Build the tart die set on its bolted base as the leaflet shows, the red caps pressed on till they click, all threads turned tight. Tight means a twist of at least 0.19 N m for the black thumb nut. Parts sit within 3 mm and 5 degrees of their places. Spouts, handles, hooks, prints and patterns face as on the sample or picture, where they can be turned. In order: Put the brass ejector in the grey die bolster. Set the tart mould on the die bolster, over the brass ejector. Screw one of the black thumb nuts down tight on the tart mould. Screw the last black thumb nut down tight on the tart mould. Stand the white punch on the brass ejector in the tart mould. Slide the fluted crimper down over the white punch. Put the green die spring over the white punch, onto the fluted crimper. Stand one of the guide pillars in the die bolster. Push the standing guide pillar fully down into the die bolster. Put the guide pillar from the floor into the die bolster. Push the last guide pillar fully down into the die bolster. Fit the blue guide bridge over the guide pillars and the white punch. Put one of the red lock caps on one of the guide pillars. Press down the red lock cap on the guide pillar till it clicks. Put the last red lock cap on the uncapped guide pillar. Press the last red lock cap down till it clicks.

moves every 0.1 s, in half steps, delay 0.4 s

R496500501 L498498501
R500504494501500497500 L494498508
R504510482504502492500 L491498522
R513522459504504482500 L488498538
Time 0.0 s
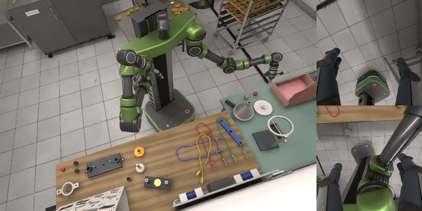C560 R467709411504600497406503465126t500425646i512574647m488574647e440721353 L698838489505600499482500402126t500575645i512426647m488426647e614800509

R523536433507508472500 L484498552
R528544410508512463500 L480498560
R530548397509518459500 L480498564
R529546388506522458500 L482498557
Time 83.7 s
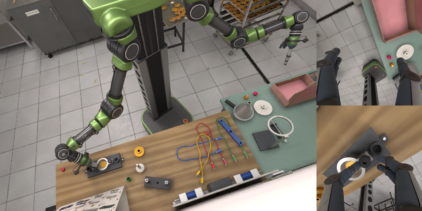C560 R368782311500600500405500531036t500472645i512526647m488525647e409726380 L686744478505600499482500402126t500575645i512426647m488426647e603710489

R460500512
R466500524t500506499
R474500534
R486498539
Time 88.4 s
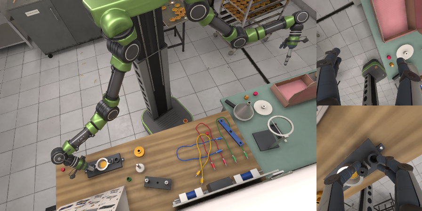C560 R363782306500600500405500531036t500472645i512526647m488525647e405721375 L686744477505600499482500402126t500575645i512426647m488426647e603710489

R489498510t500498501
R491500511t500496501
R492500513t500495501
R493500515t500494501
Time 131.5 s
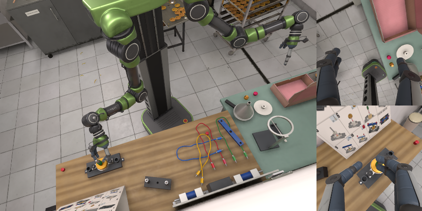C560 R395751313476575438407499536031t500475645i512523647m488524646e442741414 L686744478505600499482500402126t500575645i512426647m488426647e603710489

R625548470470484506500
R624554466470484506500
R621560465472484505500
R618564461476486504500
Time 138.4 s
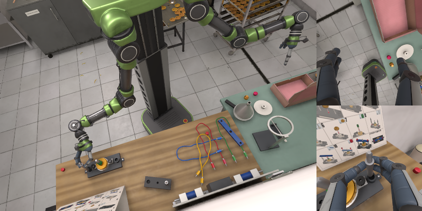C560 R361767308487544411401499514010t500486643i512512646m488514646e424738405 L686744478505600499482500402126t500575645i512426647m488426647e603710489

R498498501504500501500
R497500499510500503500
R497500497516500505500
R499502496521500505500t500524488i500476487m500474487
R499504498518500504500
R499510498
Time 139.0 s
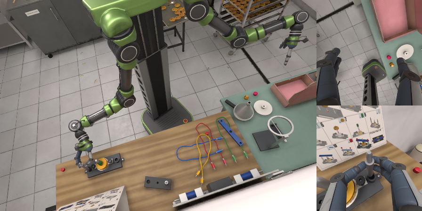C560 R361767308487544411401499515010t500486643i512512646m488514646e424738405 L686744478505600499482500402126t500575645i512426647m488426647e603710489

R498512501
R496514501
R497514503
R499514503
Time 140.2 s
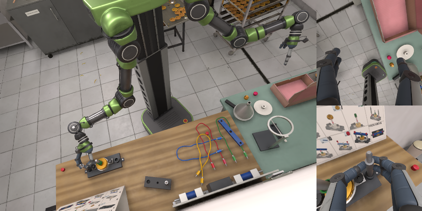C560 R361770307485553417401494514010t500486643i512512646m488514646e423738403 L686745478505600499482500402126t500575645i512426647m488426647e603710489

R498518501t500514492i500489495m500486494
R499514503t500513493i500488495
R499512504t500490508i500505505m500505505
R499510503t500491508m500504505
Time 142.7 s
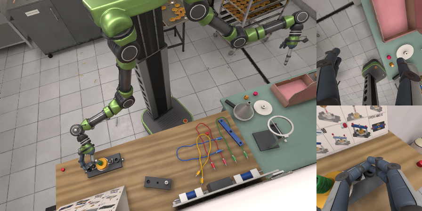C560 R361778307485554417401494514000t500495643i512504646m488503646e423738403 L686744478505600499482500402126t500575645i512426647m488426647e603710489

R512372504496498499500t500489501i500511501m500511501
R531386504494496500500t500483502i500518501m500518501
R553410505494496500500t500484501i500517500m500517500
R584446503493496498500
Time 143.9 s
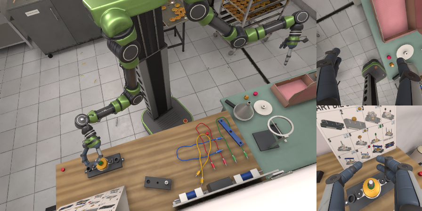C560 R385749307489550414401496510032t500475645i512524646m488524647e438741411 L686744478505600499482500402126t500575645i512426647m488426647e603710489

R631536488493494498500
R631536488493494498500
R631536488493494498500
R631534487493494498500
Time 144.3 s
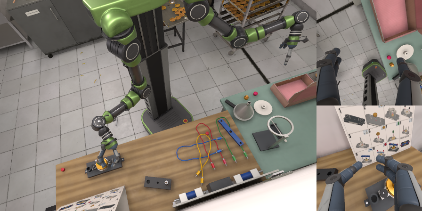C560 R408754305491545411400496508031t500475645i512524646m488523647e449741422 L686744478505600499482500402126t500575645i512426647m488426647e603710489

R631534487493494498500
R632532484493494498500
R632532484493494498500
R631534482493494498500
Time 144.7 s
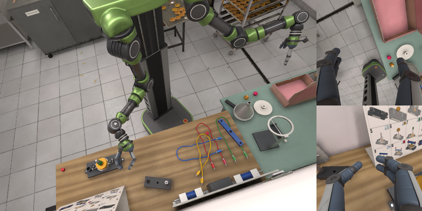C560 R430760303494542410400497505031t500475645i512524646m488523647e452740433 L686744478505600499482500402126t500575645i512426647m488426647e603710489

R631532480493494498500
R626530478493494498500
R619528476
R594524478
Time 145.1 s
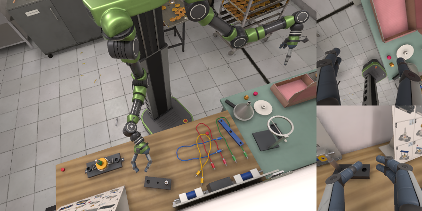C560 R453765300497539408400498502031t500475645i512524646m488523647e447739437 L686744478505600499482500402126t500575645i512426647m488426647e603710489

R566520482
R536512488499498498500
hold
hold
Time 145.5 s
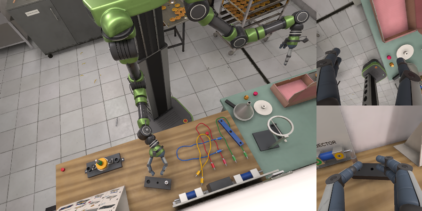C560 R475770296499535406400499500031t500475645i512524646m488523647e442740433 L686744478505600499482500402126t500575645i512426647m488426647e603710489

hold
hold
hold
hold
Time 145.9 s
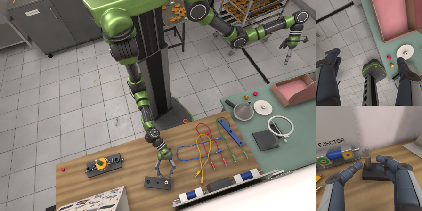C560 R484773293500535406400499499031t500475645i512524646m488523647e441740428 L686744478505600499482500402126t500575645i512426647m488426647e603710489

R500506487
R503512478499500498500
R502518468
R501520466t500504500i500496500m500496500
R498520469i500495500m500495500
R498516475t500504500m500495500
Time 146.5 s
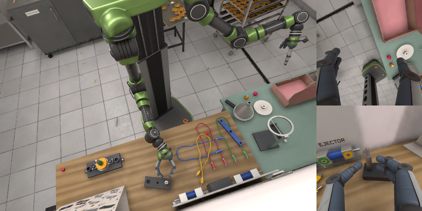C560 R484773293501535406400499499031t500475645i512524646m488523647e441740427 L686744478505600499482500402126t500575645i512426647m488426647e603710489

R497512484t500504500i500495500m500495500
Rt500504500i500495500m500495500
Rt500504500i500495500m500495500
Rt500504500i500495500m500495500
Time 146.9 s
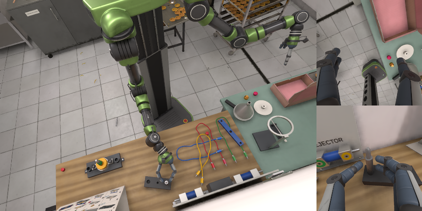C560 R485776287501534406400500499026t500478645i512521646m488520647e443741422 L686744478505600499482500402126t500575645i512426647m488426647e603710489

Rt500499500i500495500m500500499
Rt500501499i500499499m500498499
Rt500511496i500493497m500491497
Rt500521491i500487494m500485494
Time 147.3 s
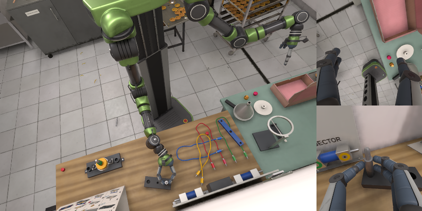C560 R485778285501534406400500499016t500482645i512516647m488516647e444741420 L686744478505600499482500402126t500575645i512426647m488426647e603710489

Rt500525488i500482492m500480492
Rm500480491
Rt500522489i500481491
hold
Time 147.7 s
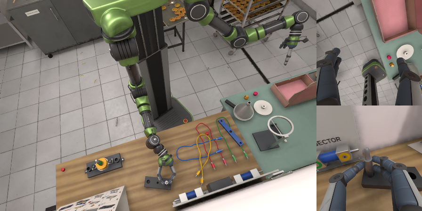C560 R485778285501534406400500499014t500482645i512514646m488514646e444741420 L686744478505600499482500402126t500575645i512426647m488426647e603710489

hold
R498496501
R498490501
R498476501
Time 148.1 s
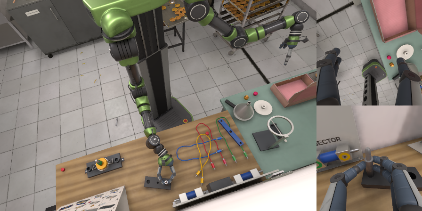C560 R485778285501535406400500499012t500485644i512514646m488514646e444741420 L686744478505600499482500402126t500575645i512426647m488426647e603710489

R498462501
R494456500
R488456502
R463462504498502501500
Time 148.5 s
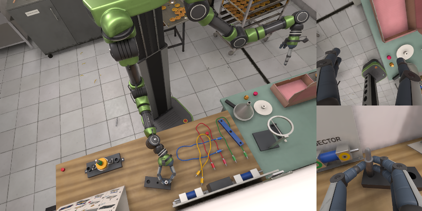C560 R485778285501535406400500499011t500485644i512514646m488514646e444741420 L686744478505600499482500402126t500575645i512426647m488426647e603710489

R436466510500504500500
R403470514500510500500
R383472522500516500500
R372474527500520500500
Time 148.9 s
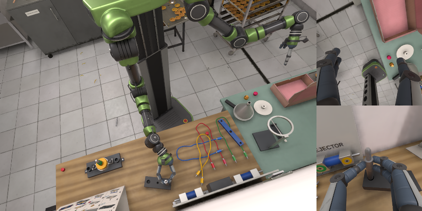C560 R484772286501535406400500499011t500485644i512514646m488514646e443741421 L686744478505600499482500402126t500575645i512426647m488426647e603710489

R370478534500520500500
R370480539500520500500
R371484543501520502500
R373488548503520501500
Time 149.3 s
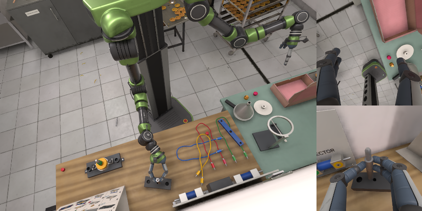C560 R471766287497535406400500503011t500485644i512514646m488514646e443741426 L686744478505600499482500402126t500575645i512426647m488426647e603710489

R375492554503522501500t500521490m500479490
R376496558500522500500
R378500563500522500500
R382504568501520502500
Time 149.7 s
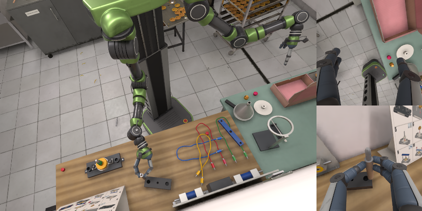C560 R449763294487535407401500514011t500485644i512514646m488514646e446740434 L686744478505600499482500402126t500575645i512426647m488426647e603710489

R386508573503520501500
R397514576503518501500
R411518573502516499500
R434518559500512500500
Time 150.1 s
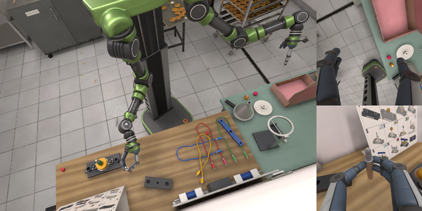C560 R429762303476536410403499526011t500485644i512514646m488514646e452738440 L686744478505600499482500402126t500575645i512426647m488426647e603710489

R455516541
R476510523
R489506510
hold
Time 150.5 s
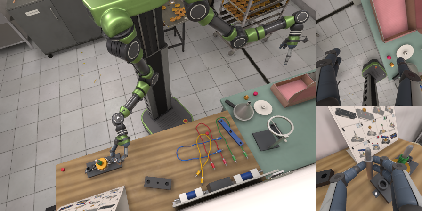C560 R411764315467537413406498535011t500485644i512514646m488514646e461736441 L686744478505600499482500402126t500575645i512426647m488426647e603710489

hold
hold
hold
hold
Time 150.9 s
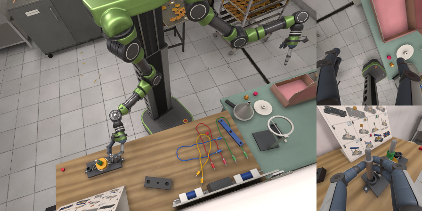C560 R405766321464536414407498538011t500485644i512514646m488514646e465736441 L686744478505600499482500402126t500575645i512426647m488426647e603710489

R496502501502500499500
R494506500504500501500
R492510501506500500500
R492512501t500520491m500478490
R494514500
R496514501
R496514501
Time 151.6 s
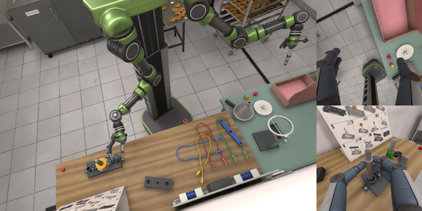C560 R405767321464537414408498538011t500485644i512514646m488514646e465736441 L686744478505600499482500402126t500575645i512426647m488426647e603710489

R498514501
R498514501
R498500501
hold
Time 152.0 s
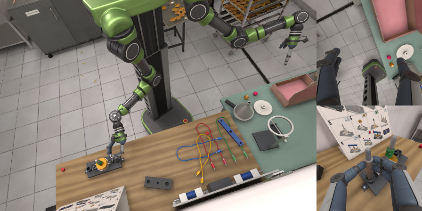C560 R405769321464539415408497538011t500485644i512514646m488513646e464736440 L686744478505600499482500402126t500575645i512426647m488426647e603710489

hold
hold
hold
hold
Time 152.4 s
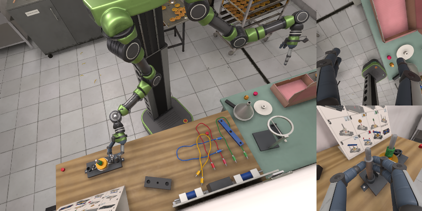C560 R405770321464538415408497538011t500485644i512514646m488513646e464736440 L686745478505600499482500402126t500575645i512426647m488426647e603710489

R496504501
R496508501t500525488i500477489m500475487
R498512501t500526487i500476488m500474486
R498514501
R498514501m500474486
hold
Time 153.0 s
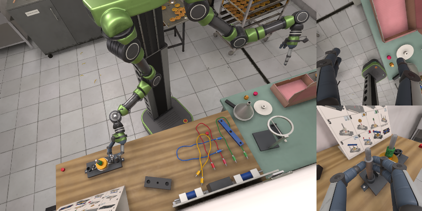C560 R405770321464539415408497538011t500485644i512514646m488513646e464736440 L686744478505600499482500402126t500575645i512426647m488426647e603710489

hold
hold
hold
R498516501
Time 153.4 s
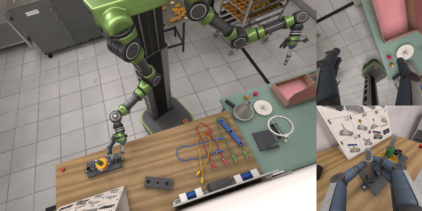C560 R405770321464538415408497538011t500485644i512513646m488513646e464736440 L686745478505600499482500402126t500575645i512426647m488426647e603710489

R498520501
hold
hold
R498518501t500528484i500477489m500476489
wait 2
